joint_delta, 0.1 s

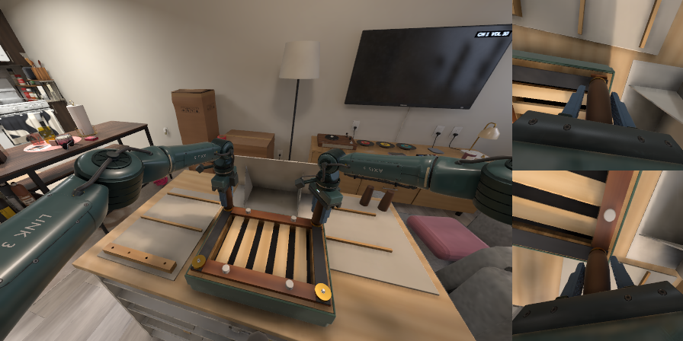R joints 96 34 -110 76 -81 76 -64, 550 -213 146, -1 -1 -100, 97 25 -1, 45. L joints 94 7 -116 41 -68 77 104, 623 115 151, 1 0 -100, 96 -29 1, 45. Torso joints 411. Base. Camera 119 1 582, 86 1 -52, 1 -100 0

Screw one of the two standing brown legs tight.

R495499505498496502270500 L505496484498515496763500 B500500500
